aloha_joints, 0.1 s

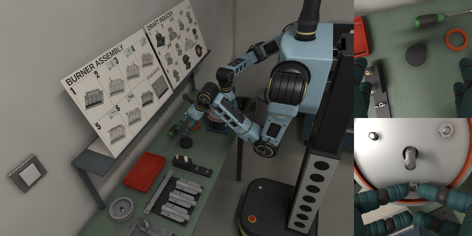R joints 49 30 -75 113 56 -100 110, 354 -74 85, -4 -7 -100, 83 -56 1, 8, tips 19 -12 109, 19 13 109, -19 9 108, -19 -8 108. L joints 2 -6 -3 134 0 -107 78, 447 186 185, 48 -12 -87, -25 -97 0, 112, tips 19 66 131, 19 -66 131, -19 -66 131, -19 66 132. Torso joints 781. Base. Camera 49 920 876, 42 -66 -62, -89 -44 -13
[0.028, -0.108, -0.053, 2.341, 0.004, -1.861, 1.353, 1.00, 0.019, 0.066, 0.131, 0.019, -0.066, 0.131, -0.019, -0.066, 0.131, -0.019, 0.066, 0.132, 0.856, 0.520, -1.316, 1.965, 0.974, -1.749, 1.925, 0.08, 0.019, -0.012, 0.109, 0.019, 0.013, 0.109, -0.019, 0.009, 0.108, -0.019, -0.008, 0.108, 0.781, 0.000, 0.000, 0.000]

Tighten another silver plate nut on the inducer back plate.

[0.027, -0.108, -0.053, 2.341, 0.004, -1.861, 1.353, 1.00, 0.019, 0.066, 0.131, 0.019, -0.066, 0.131, -0.019, -0.066, 0.131, -0.019, 0.066, 0.131, 0.958, 0.541, -1.413, 1.958, 1.002, -1.681, 1.283, 0.07, 0.019, -0.012, 0.109, 0.019, 0.012, 0.109, -0.019, 0.011, 0.109, -0.019, -0.011, 0.109, 0.781, 0.000, 0.000, 0.000]
